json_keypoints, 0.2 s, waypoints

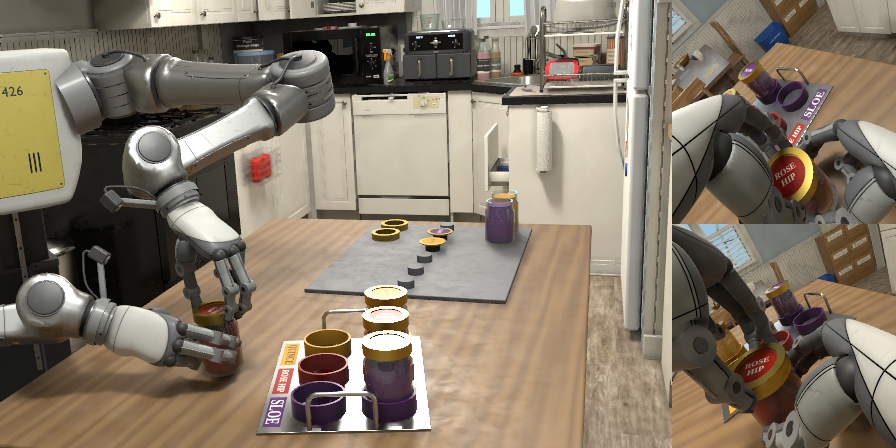R 615 167 44, -12 88 -47, 99 14 0, 52, tips 13 17 134, 26 85 135, 7 85 135, -11 46 60. L 615 169 96, 0 0 -100, -92 -39 0, 52, tips 13 -16 134, 26 -85 135, 6 -85 135, -11 -43 66. Base. Camera 1614 -246 484, -82 51 -25, 54 84 -6
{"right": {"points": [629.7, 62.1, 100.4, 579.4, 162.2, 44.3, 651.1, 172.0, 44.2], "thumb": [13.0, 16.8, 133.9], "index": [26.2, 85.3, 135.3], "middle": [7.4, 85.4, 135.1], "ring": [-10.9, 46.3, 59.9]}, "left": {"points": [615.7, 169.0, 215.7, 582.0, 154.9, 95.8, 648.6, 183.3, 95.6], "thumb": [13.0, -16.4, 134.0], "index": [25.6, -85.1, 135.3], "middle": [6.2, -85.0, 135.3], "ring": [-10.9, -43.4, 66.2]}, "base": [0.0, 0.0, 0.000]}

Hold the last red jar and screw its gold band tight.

{"right": {"points": [629.2, 62.6, 100.3, 586.2, 163.7, 44.2, 643.2, 171.6, 44.1], "thumb": [17.0, 58.6, 120.9], "index": [23.8, 62.1, 130.7], "middle": [6.7, 65.2, 130.0], "ring": [-10.9, 45.5, 60.5]}, "left": {"points": [614.6, 170.1, 214.8, 586.1, 169.2, 94.7, 643.9, 169.8, 94.9], "thumb": [14.0, -35.4, 131.0], "index": [24.6, -75.1, 134.3], "middle": [6.1, -75.0, 133.3], "ring": [-10.9, -44.4, 63.2]}}
